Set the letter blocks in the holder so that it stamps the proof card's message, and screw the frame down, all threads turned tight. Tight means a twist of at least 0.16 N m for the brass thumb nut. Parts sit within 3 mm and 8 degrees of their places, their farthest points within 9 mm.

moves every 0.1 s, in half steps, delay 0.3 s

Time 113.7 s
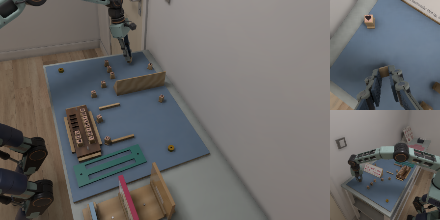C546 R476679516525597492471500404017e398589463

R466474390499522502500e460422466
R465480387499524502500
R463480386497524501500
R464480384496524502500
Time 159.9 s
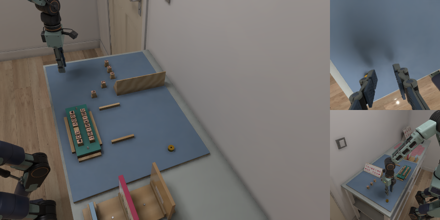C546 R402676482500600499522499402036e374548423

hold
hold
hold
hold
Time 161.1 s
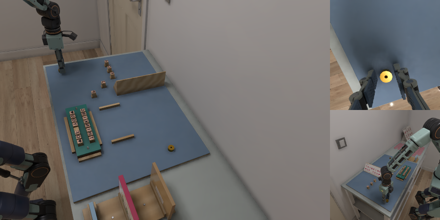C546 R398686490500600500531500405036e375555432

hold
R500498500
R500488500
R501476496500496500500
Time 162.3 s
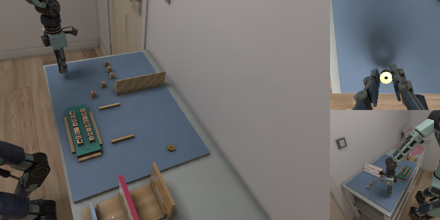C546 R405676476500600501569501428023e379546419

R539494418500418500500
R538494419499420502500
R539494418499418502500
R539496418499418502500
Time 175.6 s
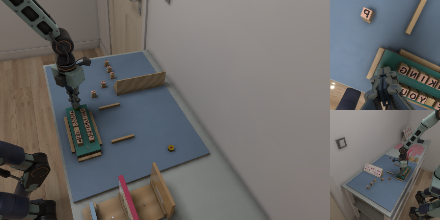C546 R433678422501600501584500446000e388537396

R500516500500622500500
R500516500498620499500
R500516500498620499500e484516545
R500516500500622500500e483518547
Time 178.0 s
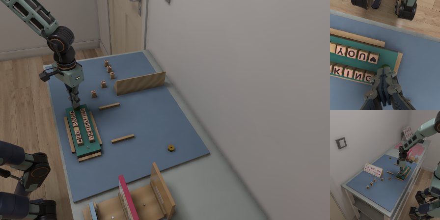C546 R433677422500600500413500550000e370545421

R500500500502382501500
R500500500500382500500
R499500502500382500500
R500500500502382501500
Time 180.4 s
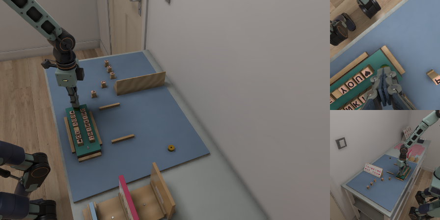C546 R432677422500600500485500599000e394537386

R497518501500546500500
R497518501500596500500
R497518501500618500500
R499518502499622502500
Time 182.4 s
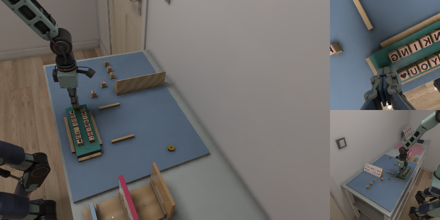C546 R432679422500600501510501400000e383538403

R501516498498622499500
R499516497498620499500
R499516497498620499500
R499516497497622501500e478530555
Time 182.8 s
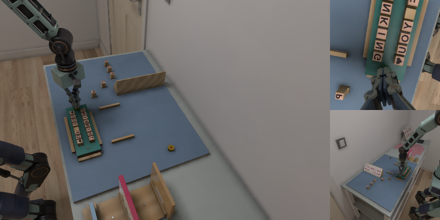C546 R433679422500600501428501431000e379540410

R499516497498622499500e476534556
R498516499498622499500e476534554
R498516499498622499500e476538554
R500516500498612499500
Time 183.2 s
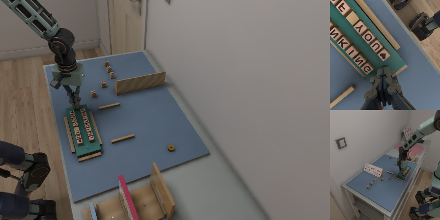C546 R433679422500600500401500513000e374544418

R500516500500570500500
R500516500499528502500
hold
R500516500498502499500
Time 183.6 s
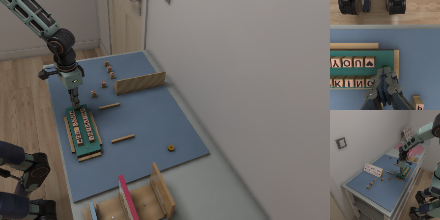C546 R433679422500600500442500581000e369549427

hold
hold
R500502500
R500492500500492500500
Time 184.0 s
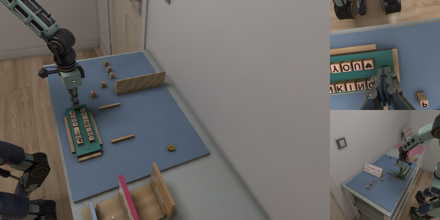C546 R433679422500600500446500584000e368550428

R500490500500452500500
R500492500500408500500
R502498501500386500500
R501500503500382500500
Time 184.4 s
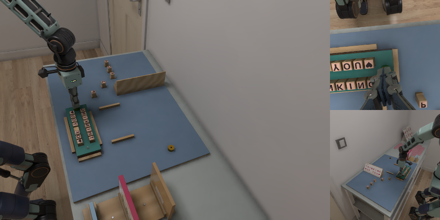C546 R433678422500600500440500580000e367550428

R499500502500384500500
R500500500499382502500
R500500500499382502500e521486468
R500500500502382501500
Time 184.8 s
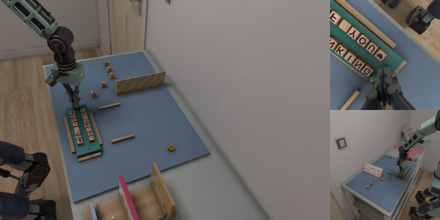C546 R433677422500600500400500508000e372544418

R498500499502384501500
R501500498500382500500
R500500500500382500500
R500500500499382502500
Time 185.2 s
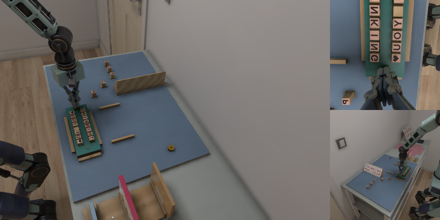C546 R432677422500600500432500427000e377540410

R500502500499382502500
R499502502502382501500e515496481
R500500500502384501500
R500500500500382500500
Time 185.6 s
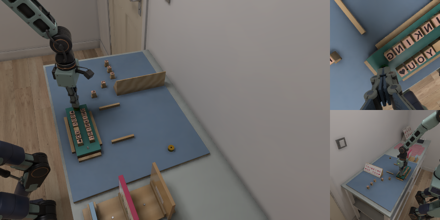C546 R433677422500600500515500401000e382538403

R500500500500382500500
R500500500499382502500
R500500500499384502500
R500502500502384501500
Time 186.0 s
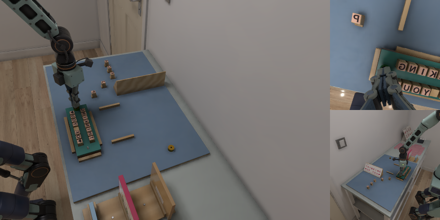C546 R433677422500600500587500450000e385537399

R500500500502382501500
R500500500500382500500
R500500500500384500500
R498502499500382500500e510500485
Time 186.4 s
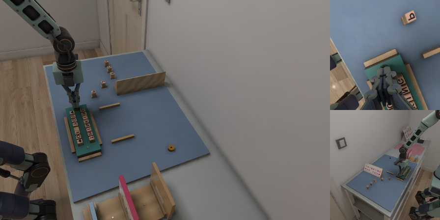C546 R433677422500600500593500536000e389537394

R500500500502382501500
R499500502501382503500
R501504498500382500500
R500508500500390500500
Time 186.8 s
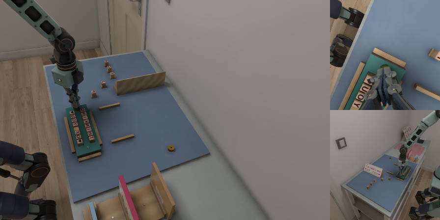C546 R432677422500600500530500596000e392536390

R500514500500432500500
R500520500500484500500
R500518500500546500500
R500518500500596500500
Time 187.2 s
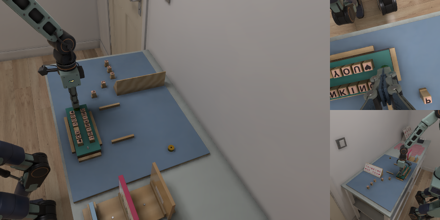C546 R433678422500600500450500587000e396537385

R500518500500618500500
R500518500499622502500
R500518500499622502500
R500518500498622499500
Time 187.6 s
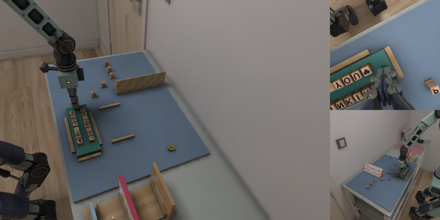C546 R433679422500600500490500599000e395537387

R500518500498622499500
R500518500499622502500
R500518500500620500500
R500518500498622499500
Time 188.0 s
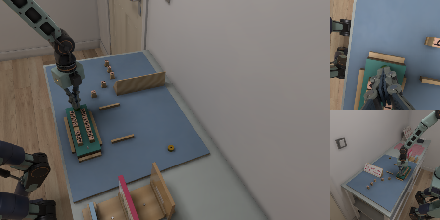C546 R433679422500600500572499569000e392537391

R500518500499622502500
R500518500500622500500
R500518500498620499500
R500518500500622500500
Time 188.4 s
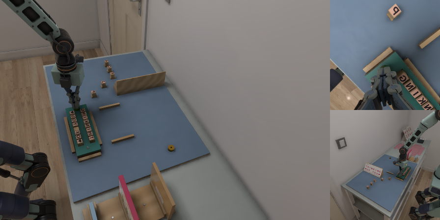C546 R433679422500600500599500487000e389537396

R500518500500622500500e488514540
R500518500498622499500e484514545
R500518500498622499500e485516543
R501518498500622500500e486516542
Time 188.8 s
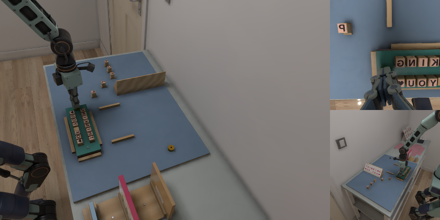C546 R432679422500600501552501415000e385538401

R501516498500620500500
R501516498498620499500
R500516500498622499500
R501516498498622499500
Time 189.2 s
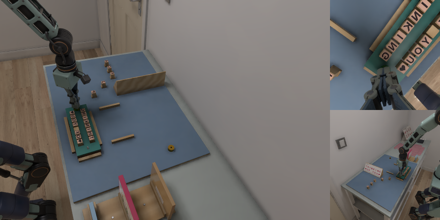C546 R432679422500600501465501406000e381540408

R501516498498622499500
R501516498498622499500
R501516498498620499500e476536556
R501516498498620499500
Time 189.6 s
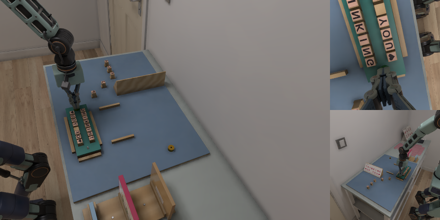C546 R432679422500600500405500469000e376542415

R500516500498622499500
R502516501498614499500
R503516499498574499500
hold
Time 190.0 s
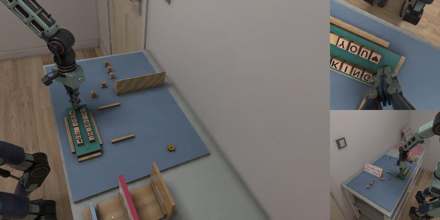C546 R432679422500600500416500554000e370548424

R503516499500508500500
hold
hold
R503504499
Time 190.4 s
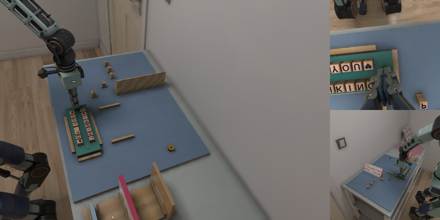C546 R432679422500600500445500584000e367552430

R503492502498494499500
R505484503500456500500
R503482507500416500529
R502490504500400500500
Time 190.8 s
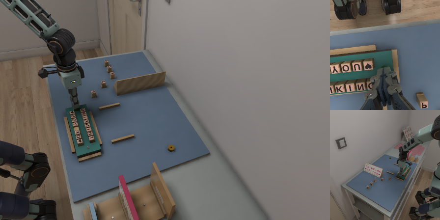C546 R432679422500600500445500584000e367552430

R499498504500394500500e519476465
R496500502500392500500
R496500499499392502500
R497500498499394502500
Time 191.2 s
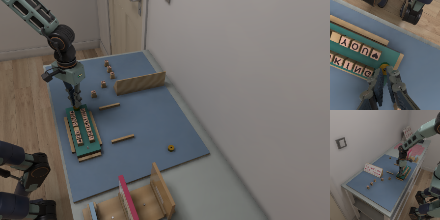C546 R433676423500600500407500536015e369546423

R498502499502402501500
R497500501502438501500
R498500499500478500500
hold
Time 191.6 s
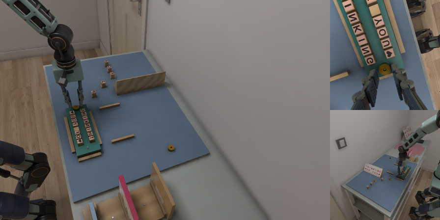C546 R432676423500600500410500457029e373542415

hold
R499506502500488500500
R499510502500476500500
R498514499500482500500
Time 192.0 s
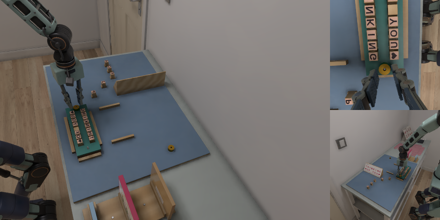C546 R432676423500600500419500441029e375540412

R498514499
R500514500
R500510500500500500485
R500504500
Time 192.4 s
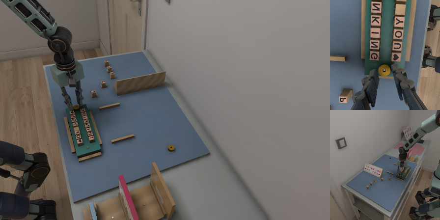C546 R432678423500600500427500432029e376540412

hold
hold
hold
hold
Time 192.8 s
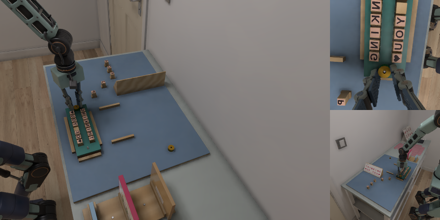C546 R432680423501600500427500432024e378541413

R500500500500504500500
R502500501500524500500
R502500501500544500500
R502500501500554500500e487510523
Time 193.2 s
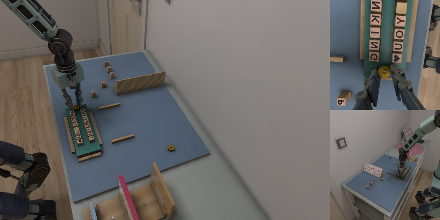C546 R432680423501600500427500432023e378541413

R502500501500552500500
R500500500500532500500
hold
hold
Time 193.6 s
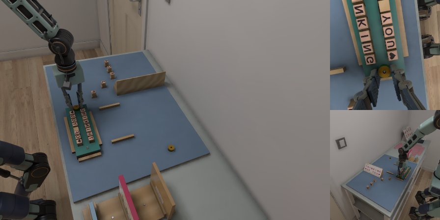C546 R432680423500600500410500457024e376543416

R500500500500502500510
R500500500500502500505
hold
hold
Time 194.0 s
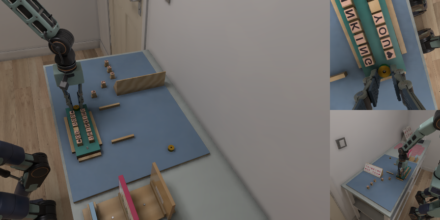C546 R432680423500600500406500465024e375543417

R500498500
R500488500
R501476498
R514462493500504500500
R536456486500510500507
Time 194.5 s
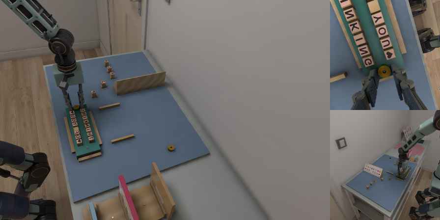C546 R432680423500600500406500466029e375543417

R566468474500518500500
R588484463500524500500
R604494457500530500500
R609500453500532500500
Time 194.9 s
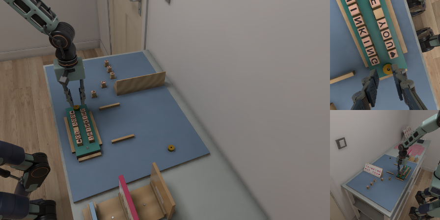C546 R436672421500600500405500470029e373541414

R612504452500532500500
R612506452498534499500
R609508453499532497500e581558511
R611510454499532497500
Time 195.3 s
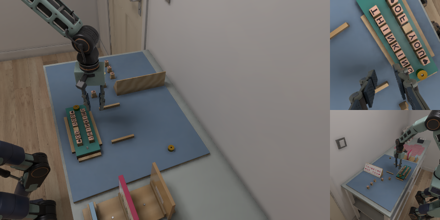C546 R457670412500600500400500490036e388547418

R611510454499534497500
R608512454499534497500
R609512453499532497500
R609512456501532498500
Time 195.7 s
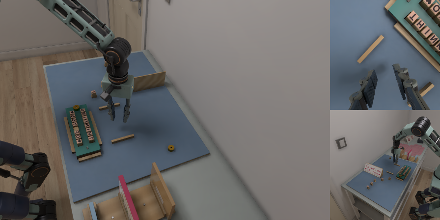C546 R482672402499600500401499516036e407561420

R609514456502532497500
R606514458501530496500
R589512464499526497500
R572514471499520497500
